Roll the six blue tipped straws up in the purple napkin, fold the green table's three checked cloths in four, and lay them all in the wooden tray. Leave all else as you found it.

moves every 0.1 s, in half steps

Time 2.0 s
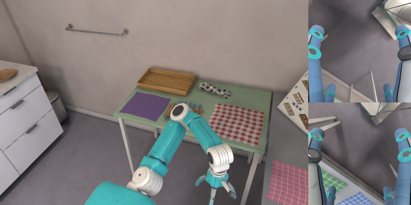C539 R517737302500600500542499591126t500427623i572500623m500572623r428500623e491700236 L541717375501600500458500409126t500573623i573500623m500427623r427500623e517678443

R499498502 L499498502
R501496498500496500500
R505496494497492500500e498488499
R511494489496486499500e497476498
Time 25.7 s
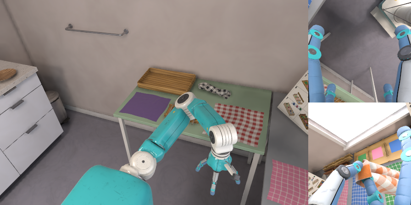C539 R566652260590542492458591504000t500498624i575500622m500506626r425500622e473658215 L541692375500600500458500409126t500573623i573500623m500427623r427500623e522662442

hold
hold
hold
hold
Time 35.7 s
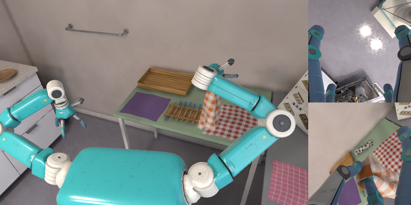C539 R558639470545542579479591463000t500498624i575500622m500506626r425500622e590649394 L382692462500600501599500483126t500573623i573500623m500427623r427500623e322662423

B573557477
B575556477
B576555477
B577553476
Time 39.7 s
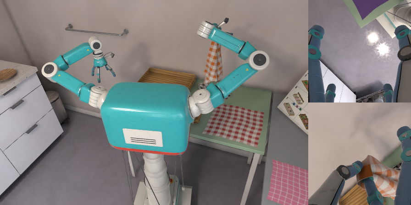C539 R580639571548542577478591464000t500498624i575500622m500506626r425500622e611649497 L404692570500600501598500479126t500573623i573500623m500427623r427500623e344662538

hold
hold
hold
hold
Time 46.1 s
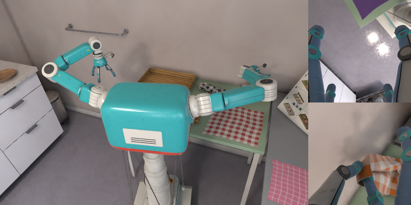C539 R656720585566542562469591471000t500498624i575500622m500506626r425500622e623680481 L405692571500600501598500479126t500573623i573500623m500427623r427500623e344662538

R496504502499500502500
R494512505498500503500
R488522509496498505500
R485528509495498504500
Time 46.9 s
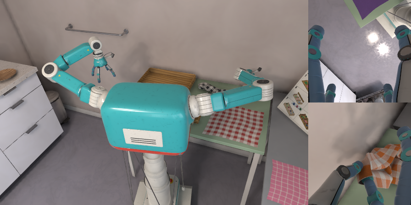C539 R649733590561551560463586464000t500498624i575500622m500506626r425500622e622685488 L404692571500600501598500479126t500573623i573500623m500427623r427500623e344663538

R479538514494498505500
R480540512492500507500
R480542512495500506500
R480540512496498505500
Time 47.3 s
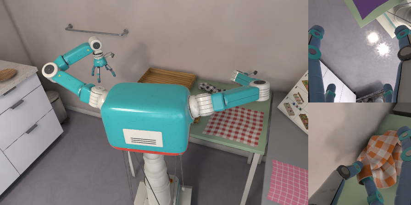C539 R645742594559556558460583460000t500498624i575500622m500506626r425500622e620689493 L404692571500600501598500479126t500573623i573500623m500427623r427500623e344663538

R481540508
R481540505
R482542504
R482542504
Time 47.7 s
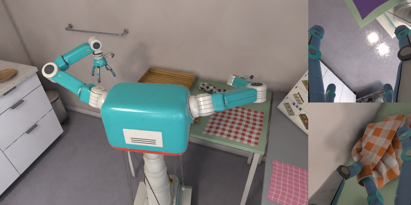C539 R641752595558557558459582459000t500498624i575500622m500506626r425500622e619695496 L405692571500600501598500479126t500573623i573500623m500427623r427500623e344663538

R482538504
R484534501
R487526500
R492518501
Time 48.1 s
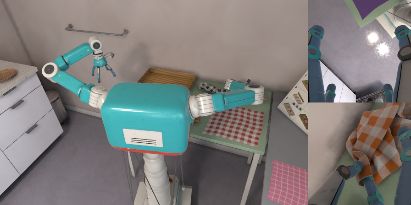C539 R638759596558557558459582460000t500498624i575500622m500506626r425500622e617700499 L405692571500600501598500479126t500573623i573500623m500427623r427500623e344663538

R496508499
R498500499
hold
hold
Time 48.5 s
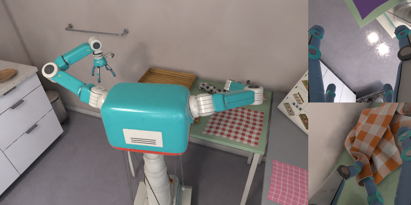C539 R637760596558557558459582460000t500498624i575500622m500506626r425500622e617701499 L404692571500600501598500479126t500573623i573500623m500427623r427500623e344663538

Rt500531472i502500499m500456454r498500499
Rt500513487i508500496m500474477r492500496
Rt500491497i516500491m500503494r484500491
Rt500482501m500514497
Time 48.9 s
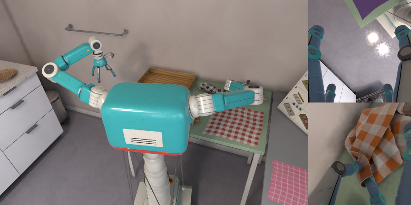C539 R637760596558557558459582460000t500494621i586500616m500507623r414500616e617701499 L404692571500600501598500479126t500573623i573500623m500427623r427500623e344663538

Rt500481501i510500493m500516498r490500493
Ri508500494r492500494
Rt500497500m500506501
Rm500501501
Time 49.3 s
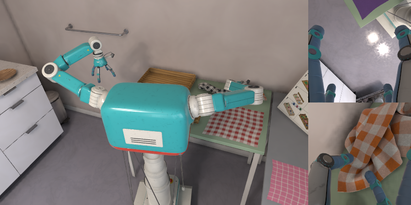C539 R637760596558557558459582460029t500478623i595500609m500521623r405500609e617701499 L404692571500600501598500479126t500573623i573500623m500427623r427500623e344663538

hold
Rt500501500
Rm500499500
hold
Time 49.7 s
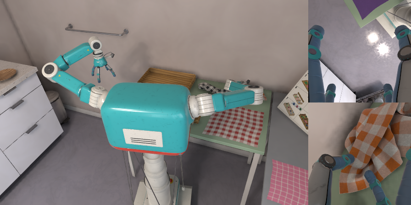C539 R637760596558557558459582460027t500480623i596500609m500520623r404500609e617701499 L404692571500600501598500479126t500573623i573500623m500427623r427500623e344663538

hold
R493496492
R487496485
R482496478
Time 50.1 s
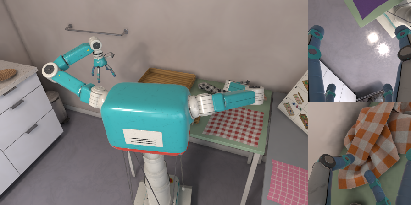C539 R636760595558557558459582460026t500480623i596500609m500520623r404500609e617700498 L404692571500600501598500479126t500573623i573500623m500427623r427500623e344663538

R475496473
R470492470
R470488470
R472480471
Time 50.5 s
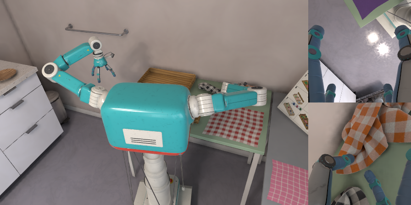C539 R629758588558557558460582460026t500480623i596500609m500520623r404500609e619699494 L404692570500600501598500479126t500573623i573500623m500427623r427500623e344663538

R471474475
R473466479
R475462483
R477458484
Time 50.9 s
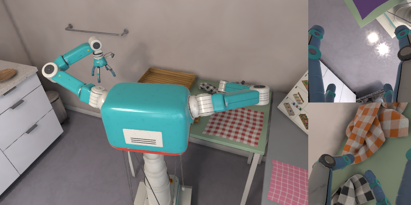C539 R623751584558557558460582460026t500480623i596500609m500520623r404500609e620695491 L404692571500600501598500479126t500573623i573500623m500427623r427500623e344663538

R477458484
R479456484
R478456486
R478460486
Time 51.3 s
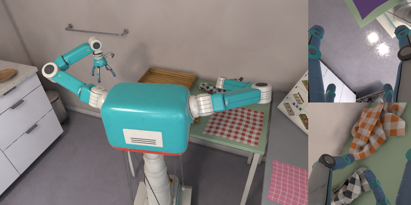C539 R618742581558557558460582460026t500480623i596500609m500520623r404500609e621690489 L404692570500600501598500479126t500573623i573500623m500427623r427500623e344663538

R481464488
R487472490
R491480493
R494488495
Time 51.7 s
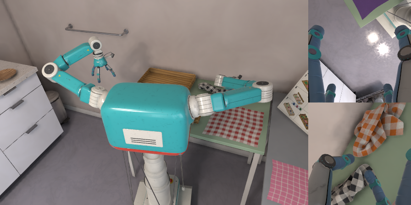C539 R616737579558557558460582459026t500480623i596500609m500520623r404500609e622687488 L404692570500600501598500479126t500573623i573500623m500427623r427500623e344663538

hold
hold
hold
hold
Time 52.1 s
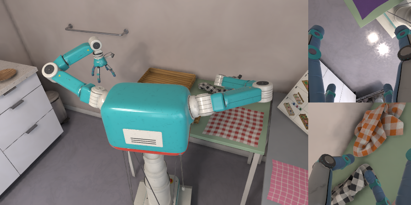C539 R615737579558557558460582459026t500480623i596500609m500520623r404500609e622687488 L404692570500600501598500479126t500573623i573500623m500427623r427500623e344663538

hold
Rt500493503i497500503m500508503r503500503
Rt500475505i490500508m500525505r511500508
Rt500462503i482500512m500541502r518500512
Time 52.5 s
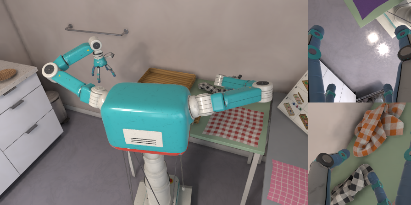C539 R615737579558557558460582459058t500464628i590500614m500535628r410500614e622687488 L404692570500600501598500479126t500573623i573500623m500427623r427500623e344663538

Rt500459497i480500511m500543497r519500511
Rt500471495i486500507m500531495r514500507
hold
Rt500494498
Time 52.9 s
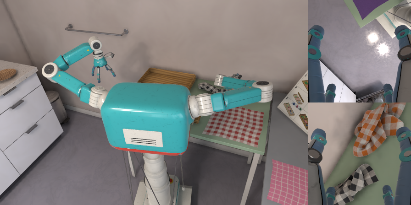C539 R615737579558557558460582459126t500428624i574500622m500572624r427500623e622687488 L404692570500600501598500479126t500573623i573500623m500427623r427500623e344663538

Rm500502499
R500496497499500502500
R491496493498502503500
R480496487495506506500
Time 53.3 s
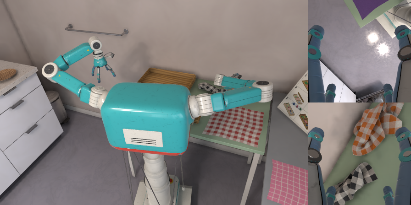C539 R614737578558559556458581459126t500427623i573500623m500573623r427500623e622687488 L404692570500600501598500479126t500573623i573500623m500427623r427500623e344663538

R468496480491510511500
R460494474490512513500
R450494469488514516500
R447492467487514517500
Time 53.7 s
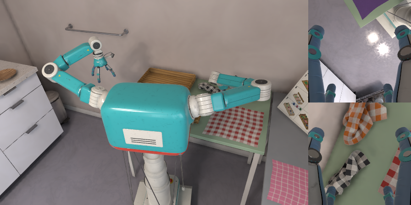C539 R606737573556568548447573457126t500427623i573500623m500573623r427500623e621687491 L404692570500600501598500479126t500573623i573500623m500427623r427500623e344663538

R444492464485516519500
R444494464485516519500
R446494466485516519500
R446494466485516519500
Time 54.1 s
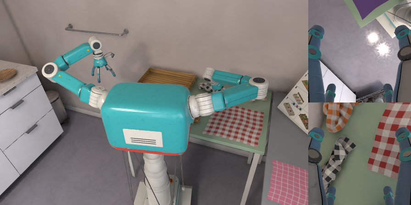C539 R592736564549581532431558458126t500427623i573500623m500573623r427500623e619687496 L404692570500600501598500479126t500573623i573500623m500427623r427500623e344663538

R446494466485516519500
R444494464484514518500e490496525
R444494464485514519500e486482527
R446494466485516519500e488474526
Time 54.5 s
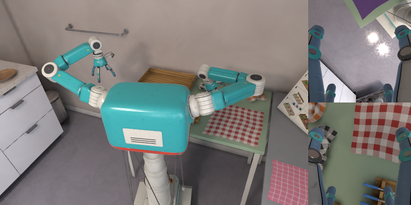C539 R579735556539590517419543460126t500427623i573500623m500573623r427500623e617686502 L405692570500600501598500479126t500573623i573500623m500427623r427500623e344662538

R447496464485516519500e486476525
R447494464485516519500e488486521
R446494466485516519500e488484521
R447494467487514517500e491484518
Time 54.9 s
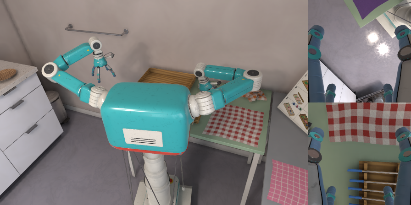C539 R569735549529596505410528466126t500427623i573500623m500573623r427500623e614682507 L404693570500600501598500479126t500573623i573500623m500427623r427500623e344662538

R452494468487514517500
R456496469488512516500
R466496479490510513500
R475496486494506508500
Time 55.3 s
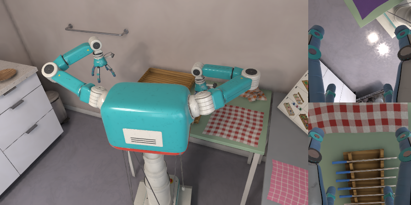C539 R558735543517598494405514473126t500427623i573500623m500573623r427500623e613682510 L404692570500600501598500479126t500573623i573500623m500427623r427500623e344662538

R487496490496504505500
hold
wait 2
R500498500
hold
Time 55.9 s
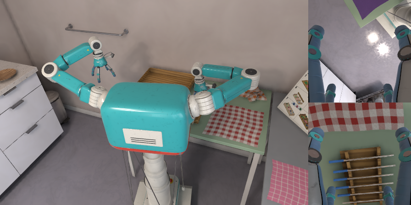C539 R557734542515599492404513474126t500427623i573500623m500573623r427500623e612682511 L404692571500600501598500479126t500573623i573500623m500427623r427500623e344662538

R501500498
hold
hold
hold
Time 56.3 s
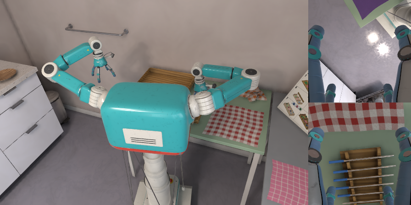C539 R557735542515599492404513474126t500427623i573500623m500573623r427500623e613682510 L404692570500600501598500479126t500573623i573500623m500427623r427500623e344662538

R498500499500504500500t500509500i491500500m500492500r509500500
R497502500502510501500t500512500i487500500m500488500r513500500
R497504500503516500500t500511500i488500500m500489500r511500500
R496506499503520500500t500508500i489500500m500490500r511500500
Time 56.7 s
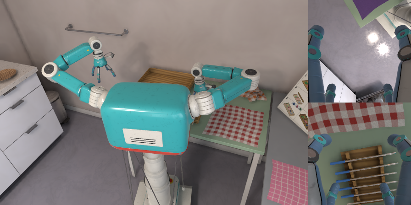C539 R557736542515599492403513481110t500438623i561500623m500562624r439500623e612683511 L404692571500600501598500479126t500573623i573500623m500427623r427500623e344662538

R494508501502522501500t500506500i488500500m500490500r511500500
R494508501503524502500t500505500i488500500m500490500r511500500
R494508501504526501500t500505500i488500500m500490500r511500500
R494508501504526501500t500507500i488500500m500489500r512500500
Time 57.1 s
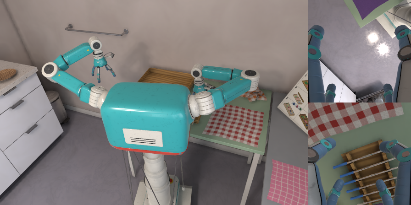C539 R556738543512599492401512502088t500447624i546500623m500549624r453500623e612684511 L404692570500600501598500479126t500573623i573500623m500427623r427500623e344662538

R494508501504526501500t500508500i488500500m500489500r512500500
R494508501504526501500t500509500i488500500m500489500r512500500
R496508499502526501500t500508500i488500500m500488500r512500500
R496508499502526501500t500509500i488500500m500487500r512500500
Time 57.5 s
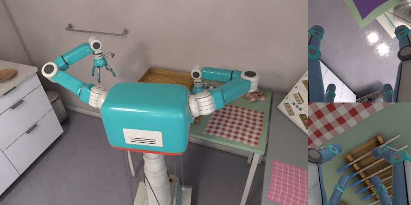C539 R555740543509599492403511522064t500457624i532500623m500535624r468500623e612686511 L404692570500600501598500479126t500573623i573500623m500427623r427500623e344662538

R494508501504526501500t500512500i495500500m500487500r508500500
R494508501504524501500t500512500i494500500m500493500r506500500
R494508498503524502500t500513500m500495500r504500500
R496508499503526502500t500505498i491500497m500491497r509500497
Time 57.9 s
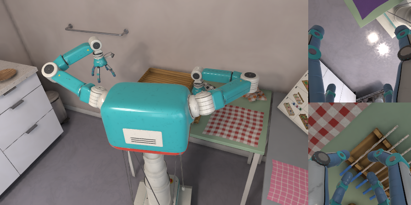C539 R553743543507600493409509541039t500472624i525500623m500525624r475500623e612688511 L404692571500600501598500479126t500573623i573500623m500427623r427500623e344662538

R494508501504528501500t500514494i477500490m500477490r523500490
R494508501504526501500t500505499i495500499m500495498r505500499
R494510501503524500500t500510497i491500496m500491496r509500496
R494508501503526500500t500496502i509500504m500509504r491500504
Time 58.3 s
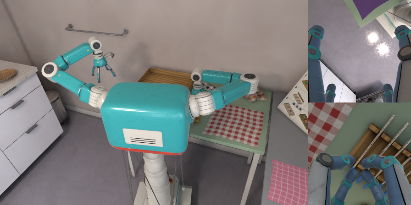C539 R552745544505600494419508558017t500482620i512500619m500512619r488500619e612689511 L404692570500600501598500479126t500573623i573500623m500427623r427500623e344662538

R494508501503526502500t500495503i511500504m500511504r489500504
R496508499503526502500
R496508499504526501500t500498501
R493508499504526501500
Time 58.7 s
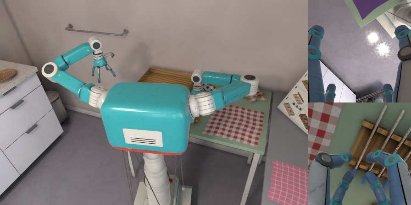C539 R551748544503600496432505574034t500476623i523500623m500523623r477500623e612691510 L404692570500600501598500479126t500573623i573500623m500427623r427500623e344662538

R493508499502526501500
R494508501502526501500
R496510502504526501500
R494508501504524501500
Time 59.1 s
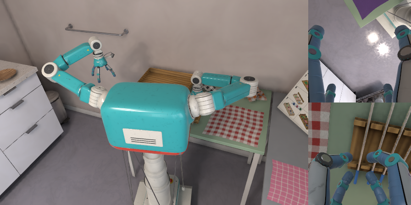C539 R550750545501600498447503584034t500476623i524500623m500524623r477500623e612694510 L404692571500600501598500479126t500573623i573500623m500427623r427500623e344662538

R494508498504522501500
R496506499504522501500
R497504500502516501500
R497502500502510501500
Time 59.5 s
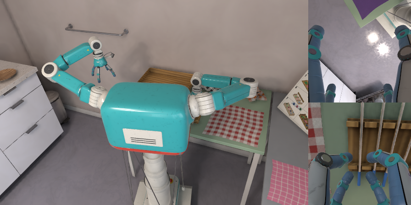C539 R549752545500600500461500592034t500476623i524500623m500524623r477500623e612695510 L404692570500600501598500479126t500573623i573500623m500427623r427500623e344662538

R498500499500506500500
hold
hold
R500506500
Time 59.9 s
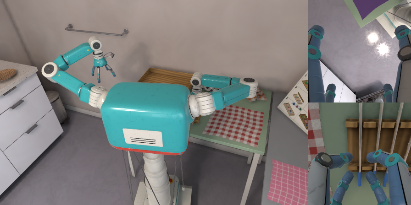C539 R549752545500600500462501593034t500476623i524500623m500524623r477500623e612696510 L404692570500600501598500479126t500573623i573500623m500427623r427500623e344662538

R502514501
R502524501
R502530501502502501500e500510497
R500536503
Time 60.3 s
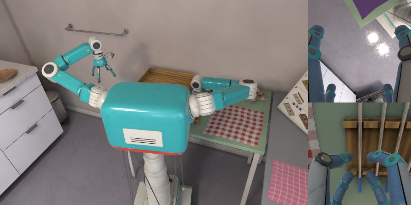C539 R549757546500600500463500593034t500476623i524500623m500524623r477500623e612698510 L404692571500600501598500479126t500573623i573500623m500427623r427500623e344662538

R502538501
R500538500
R500532500
R500524500
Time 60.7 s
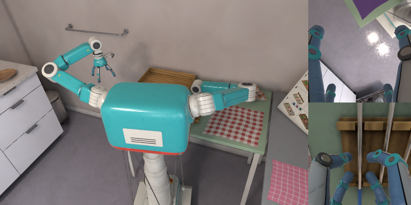C539 R549767546500600500463500593034t500476623i524500623m500524623r477500623e611702509 L404692571500600501598500479126t500573623i573500623m500427623r427500623e344662538

R501516498
R501508498
hold
R498498499
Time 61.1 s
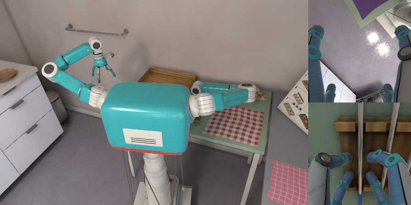C539 R549769546500600500463500593034t500476623i524500623m500524623r477500623e611704509 L404692570500600501598500479126t500573623i573500623m500427623r427500623e344662538

hold
hold
hold
Rt500505500i495500500m500495500r505500500
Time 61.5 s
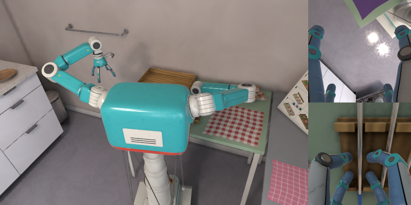C539 R549769546500600500463500593034t500476623i524500623m500524623r477500623e611704509 L404692571500600501598500479126t500573623i573500623m500427623r427500623e344662538

hold
Rt500505500i495500500m500495500r505500500
Rt500505500i495500500m500495500r506500500
Rt500505500i495500500m500495500r506500500
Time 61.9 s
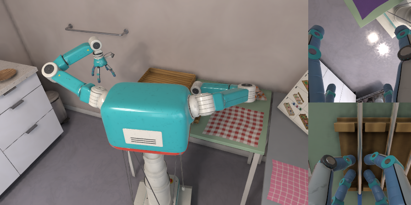C539 R549769546500600500463500593021t500483623i518500623m500518623r483500624e611704509 L404692571500600501598500479126t500573623i573500623m500427623r427500623e344662538

Rt500505500i495500500m500495500r506500500
Rt500505500i494500500m500495500r506500500
Rt500505500i494500500m500495500r506500500
Rt500505500i494500500m500494500r506500500
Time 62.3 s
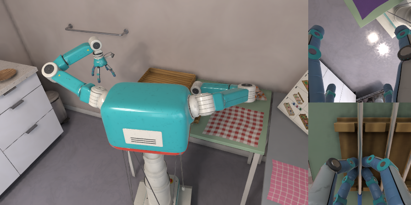C539 R549769546500600500463500593009t500489623i512500624m500512624r490500624e611704509 L404692571500600501598500479126t500573623i573500623m500427623r427500623e344662538

Rt500505500i494500499m500494499r507500499
Rt500505500i494500499m500494499r507500499
Rt500505500i494500500m500494500
Rt500505500m500494500
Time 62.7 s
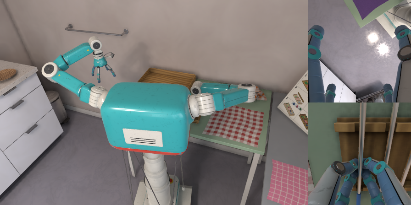C539 R549769546500600500463500593002t500493625i508500625m500508625r493500625e611704509 L404692571500600501598500479126t500573623i573500623m500427623r427500623e344662538

Rt500504497i495500496m500495497r507500496
Rt500507495i490500493m500491493r511500493
Rt500510493i486500490m500487490r516500490
Ri486500491
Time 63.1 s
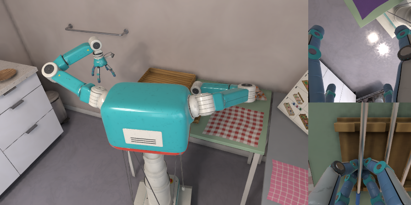C539 R549769546500600500463500593000t500493624i507500623m500506622r495500624e611704509 L404692571500600501598500479126t500573623i573500623m500427623r427500623e344662538

Rt500510494i486500492r515500491
Rt500510494i486500492m500488493
hold
hold
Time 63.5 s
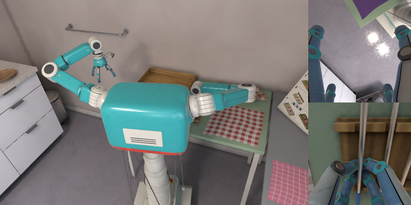C539 R549769546500600500463500593000t500494623i507500623m500506622r495500624e611704509 L404692571500600501598500479126t500573623i573500623m500427623r427500623e344662538

Rt500508495i489500493m500490494r512500492
Rt500498498i500500497m500501498r500500497
Rt500487499i512500499m500514500r486500499
Rt500484500i516500500m500517501r482500500
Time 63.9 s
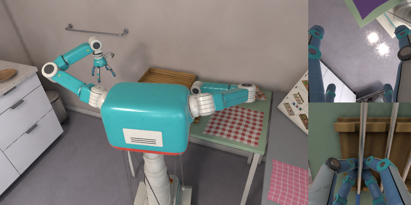C539 R549769546500600500463500593013t500486622i512500622m500512622r489500622e611704509 L404692571500600501598500479126t500573623i573500623m500427623r427500623e344662538

hold
Ri508500501r491500501
hold
Rm500501500r499500500
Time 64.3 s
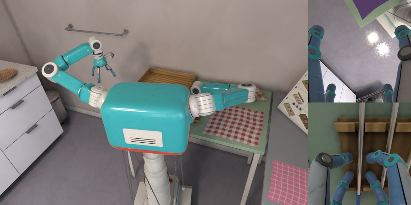C539 R549769546500600500463500593033t500477623i522500623m500523623r477500623e611704509 L404692571500600501598500479126t500573623i573500623m500427623r427500623e344662538

Rt500501500
Rr501500500
hold
hold
